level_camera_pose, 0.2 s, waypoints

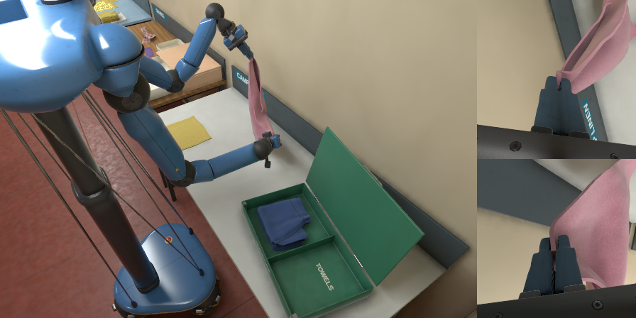R 127 903 1042, 34 45 83, -92 36 18, 7. L 24 602 1250, 60 80 3, -80 60 4, 3. Base. Camera 1111, -3 70 71, 100 4 0
R532726511534545583408536518007 L506650562560580503420560504003 B500500500

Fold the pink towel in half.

R533723508532551580409541511007 L502655565560580501420560498000
